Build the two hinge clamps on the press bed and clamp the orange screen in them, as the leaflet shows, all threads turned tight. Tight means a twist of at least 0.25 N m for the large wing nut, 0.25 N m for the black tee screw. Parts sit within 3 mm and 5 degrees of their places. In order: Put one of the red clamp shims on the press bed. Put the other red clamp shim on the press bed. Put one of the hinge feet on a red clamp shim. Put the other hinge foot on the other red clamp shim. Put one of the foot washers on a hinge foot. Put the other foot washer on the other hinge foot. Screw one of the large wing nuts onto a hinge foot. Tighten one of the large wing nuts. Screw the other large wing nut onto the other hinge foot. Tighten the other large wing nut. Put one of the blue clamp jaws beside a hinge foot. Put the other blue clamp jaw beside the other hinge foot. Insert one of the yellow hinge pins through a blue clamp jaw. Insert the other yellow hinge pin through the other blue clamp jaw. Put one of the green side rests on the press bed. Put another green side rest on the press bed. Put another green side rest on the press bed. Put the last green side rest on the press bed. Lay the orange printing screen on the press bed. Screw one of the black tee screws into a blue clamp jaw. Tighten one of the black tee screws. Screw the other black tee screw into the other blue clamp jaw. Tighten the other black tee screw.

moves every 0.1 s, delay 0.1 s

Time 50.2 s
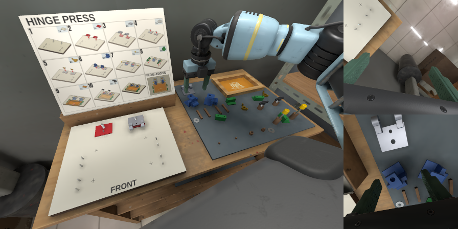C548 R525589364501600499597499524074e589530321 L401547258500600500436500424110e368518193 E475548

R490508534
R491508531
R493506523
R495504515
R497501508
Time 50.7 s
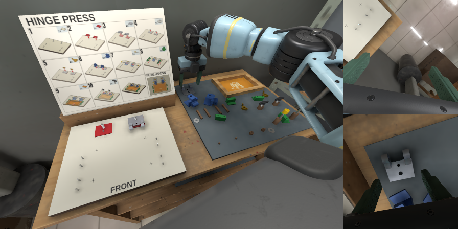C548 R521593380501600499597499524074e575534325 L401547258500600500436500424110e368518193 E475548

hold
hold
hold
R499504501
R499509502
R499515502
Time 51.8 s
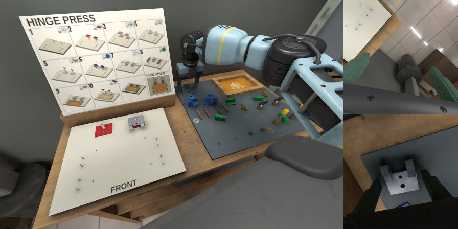C548 R520602382501600499597499524074e571538326 L401547258500600500436500424110e368518193 E475548

hold
R500501500
hold
hold
R500500500500500500460
R500500500500500500460
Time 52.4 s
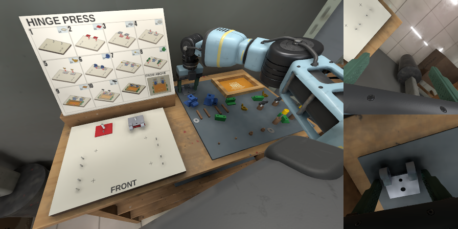C548 R520604382501600499597499524074e571539326 L401547258500600500436500424110e368518193 E475548

R500500500500500500460
R500500500500500500460
R500500500500500500490
R500500500500500500490
R500500500500500500490
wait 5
R500493500
R500486500
R500482500
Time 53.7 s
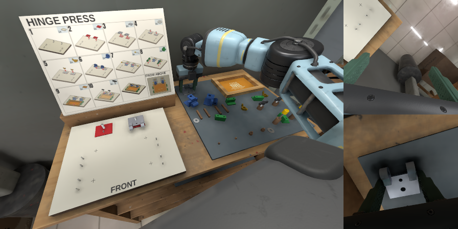C548 R520603382501600499597499524059e571538326 L401547258500600500436500424110e368518193 E475548

R500482499
R502479493500499500500
R504477485500497500500
R509481471500494500500
R513487456500492500500
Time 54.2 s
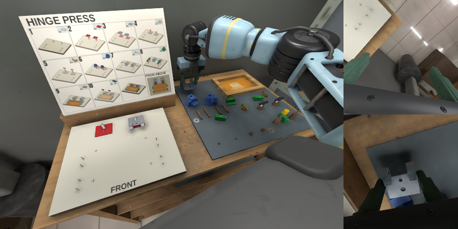C548 R521592379501600500596499526059e575533325 L401547258500600500436500424110e368518193 E475548

R515492446499490500500
R515495442499488500500e541494485
R513497442499487500500
R508497445499484500500
R494497455499477500500
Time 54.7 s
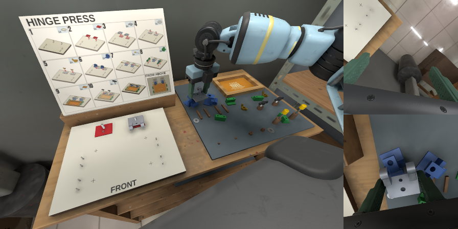C548 R528588352501600500590499544059e597530318 L401547258500600500436500424110e368518193 E475548

R478497466499469500500
R462497475499462500500e473493511
R453497481500458500500
R450497484500457500500
R449497484500456500500
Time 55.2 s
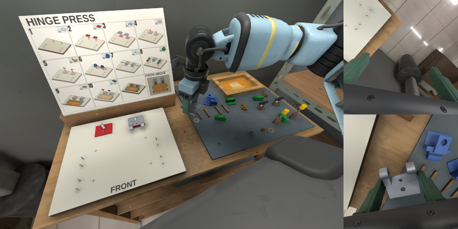C548 R515586334501600500549500587059e590528321 L401547258500600500436500424110e368518193 E475548

R449497485500455500500
R449497485500455500500e452497506
R449497484500456501500e452498503
R449496484500456501500e451499500
R449497485500456501500e451500497
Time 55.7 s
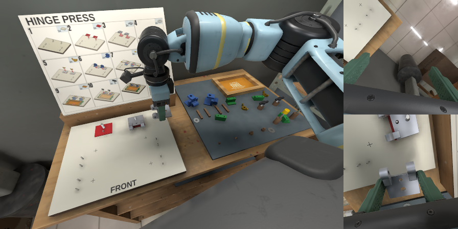C548 R487585326501600500469501595059e563527325 L401547258500600500436500424110e368518193 E475548

R450497486500456500500
R451497488500456500500
R452496490500456501500
R453496493500456501500
R454496494501456500500
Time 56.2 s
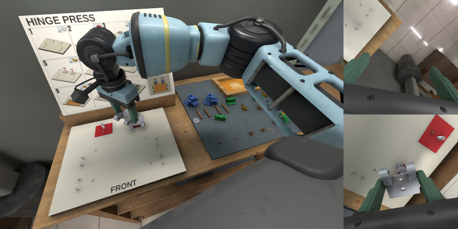C548 R460583319501600499409501541059e536529321 L401547258500600500436500424110e368518193 E475548

R456499495501458500500
R462503496500464501500
R474512497500475501500
R485519499501486501500
R494519500501494500500
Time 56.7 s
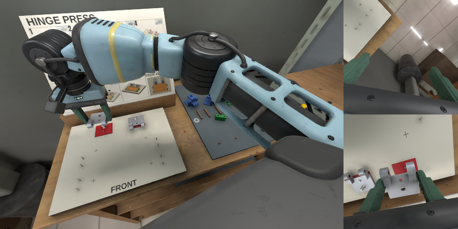C548 R439585317501600499403501474059e515532311 L401547258500600500436500424110e369518193 E475548

R499514500500498500500
R500508500
hold
hold
hold
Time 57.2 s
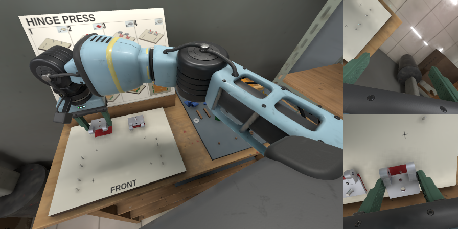C548 R438591316501600500405501469059e514536310 L401547258500600500436500424110e368518193 E475548

R500500500
R500502501
R501503501
R501504500
R500504500
R500504500
R500504500
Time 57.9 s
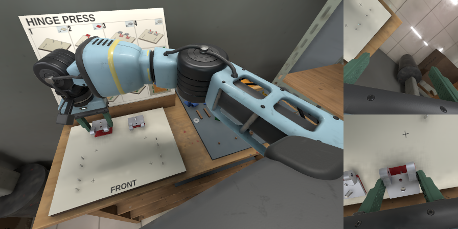C548 R438593317501600500405501469059e514537311 L401547258500600500436500424110e368518193 E475548

R500504500
R500504500
R500505500
R500505499
R500505500
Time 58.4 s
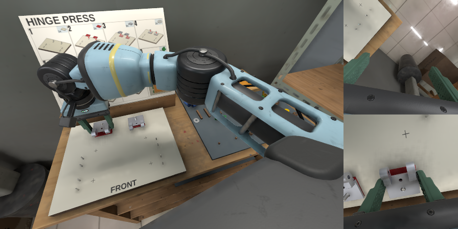C548 R438596317501600500405500469059e514538311 L401547258500600500436500424110e368518193 E475548

R500504500
R500505500
R500504500
R500503500
R500502500
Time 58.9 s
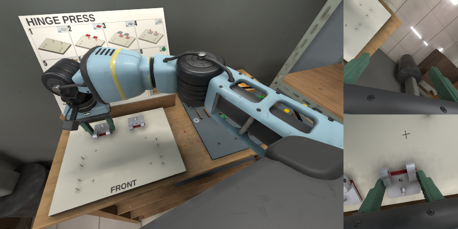C548 R438599317501600500405501469059e514540311 L401547258500600500436500424110e368518193 E475548

hold
hold
R500500500500500500510
hold
hold
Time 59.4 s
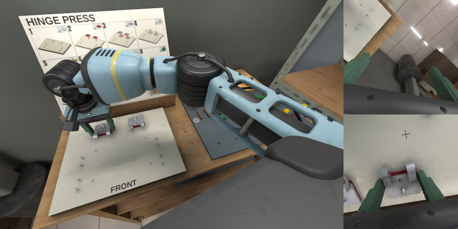C548 R438599317501600500405500469067e514540311 L401547258500600500436500424110e368518193 E475548

hold
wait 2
R500491500
R500482500
R502481500500501500500
R507485500500502500497
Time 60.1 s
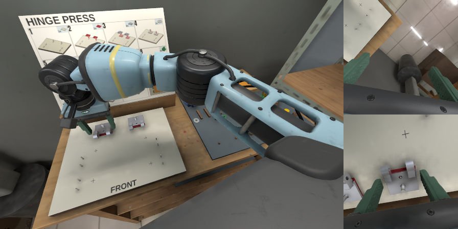C548 R438595317500600500405500469069e514538311 L401547258500600500436500424110e368518193 E475548

R519487500500505500500
R533488501500508500497
R549492502499511500500e547490524
R560497502499514500497e557490524
R565500502500516499500e564495521
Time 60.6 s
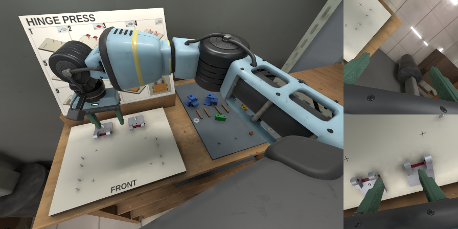C548 R451589317500600500402500480064e528533318 L401547258500600500436500424110e368518193 E475548

R565500501500516499497e562497515
R566500501499516499500e565498510
R566499502499516500496
R566501502499516499500
R566500502499516499497
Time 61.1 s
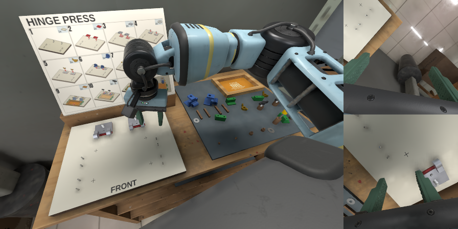C548 R486588318500600500400500509054e562531326 L401547258500600500436500424110e368518193 E475548

R566500501499516499500
R567500501500516499497e566502483
R566500502500516499500e564503475
R566500502499516500496e565505468
R566500502499516500500e562509463
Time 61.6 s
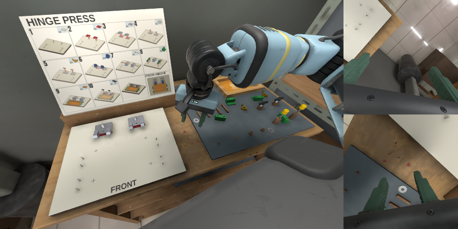C548 R521588318500600500407500538048e597533318 L401547258500600500436500424110e368518193 E475548

R567499502500516499497e559511457
R567500502500516499500e554513452
R566500502500516499497e549514448
R566500502500516499500
R566500502500515499500
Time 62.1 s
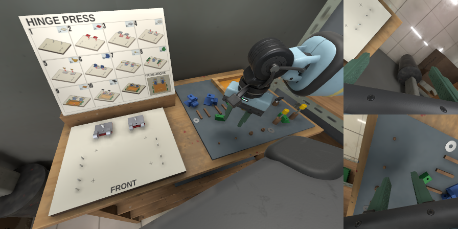C548 R556588319500600500422500563038e628539294 L401547258500600500436500424110e368518193 E475548

R566500502499515499500
R562501502499515500500e520514449
R553506501500513500500e514512458
R540510501500510499500e509509469
R524512501500506499500e504504483
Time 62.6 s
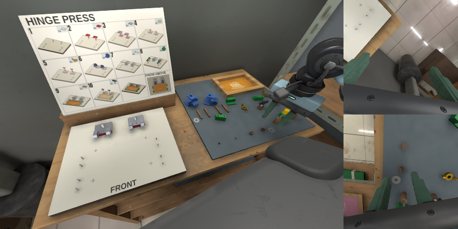C548 R589588319499600499442500582038e642546266 L401547258500600500436500424110e368518193 E475548

R511511501e502503491
R503507500
hold
hold
hold
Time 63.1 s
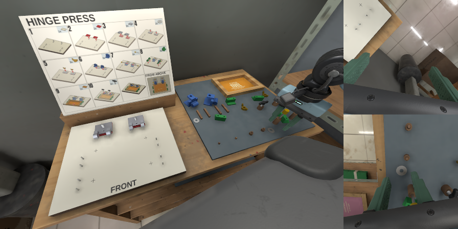C548 R595593319500600499447501585038e644548261 L401547258500600500436500424110e368518193 E475548

R500504501
R500509501
R500514500
R500518500
R500518500
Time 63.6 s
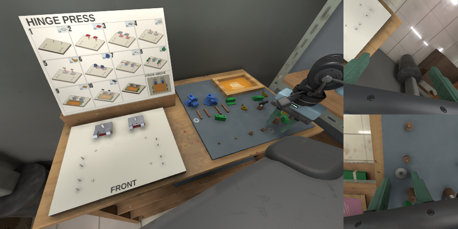C548 R595598319500600499447501585038e644548261 L401547258500600500436500424110e368518193 E475548

R500515500
R500510500
R500506500
hold
R500502500
hold
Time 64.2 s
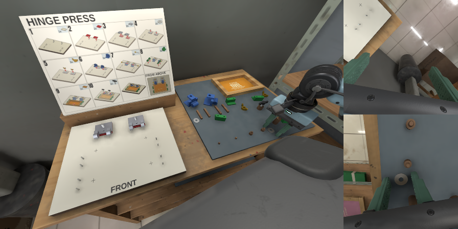C548 R595603320500600499447501585038e644547261 L401547258500600500436500424110e368518193 E475548

hold
R500502500500501500462
hold
R500502500500500500500
hold
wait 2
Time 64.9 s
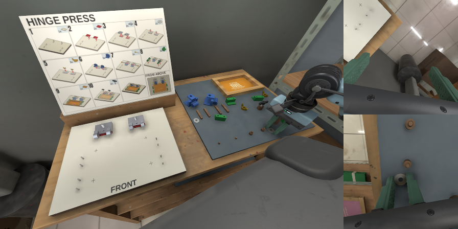C548 R595603320500600499447501585021e644547261 L401547258500600500436500424110e368518193 E475548

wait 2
R500495500
R500488500
R498485500500499500500
R493486500500498500500
R480487500500495500500
R466487500500492500500
